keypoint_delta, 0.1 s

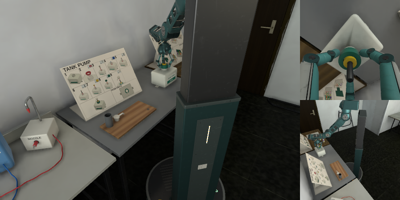R 86 553 1314, -1 100 1, -91 -1 41, 55, tips 0 -36 152, 30 18 152, -31 18 152. Base. Camera 692, -2 54 84, 100 3 0

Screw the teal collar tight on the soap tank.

R500500500510500531488500466t500500500i501501500m499501500 B500500500
